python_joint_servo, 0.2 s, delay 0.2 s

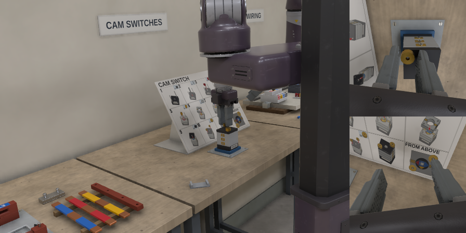R joints 27 33 64 76 101 46 8, 454 -214 161, 53 53 -67, 71 -70 1, 66. L joints -33 48 33 91 6 7 125, 355 -9 105, 0 -2 -100, -99 -13 0, 27. Torso joints 922. Base. Camera -690 713 466, 87 -43 -25, -46 -89 -8
right.servo_j([0.476, 0.580, 1.111, 1.324, 1.769, 0.809, 0.148])
right.gripper.move(0.066)
left.servo_j([-0.581, 0.840, 0.572, 1.594, 0.111, 0.126, 2.174])
left.gripper.move(0.027)
torso.move(0.922)
base.move(0.000, 0.000, 0.000)

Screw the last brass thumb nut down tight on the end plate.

left.servo_j([-0.582, 0.859, 0.535, 1.620, 0.096, 0.124, 2.503])
left.gripper.move(0.000)
